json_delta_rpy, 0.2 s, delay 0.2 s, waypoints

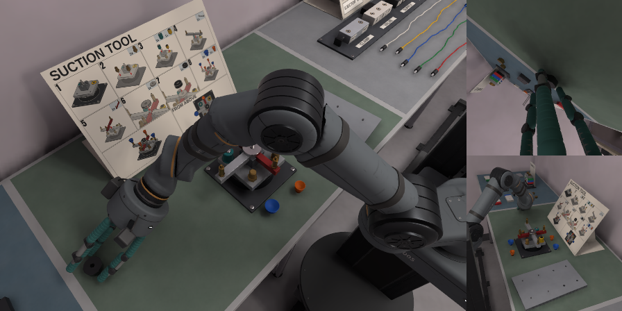R 626 -469 34, 79 -13 -60, -59 11 -80, 58. Camera 550 -136 675, -41 -41 -82, -71 70 0

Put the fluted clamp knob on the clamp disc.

{"arm": {"position": {"x": 1.7, "y": -0.5, "z": -1.8}, "rotation": {"roll": -0.4, "pitch": 0.4, "yaw": 0.3}}}
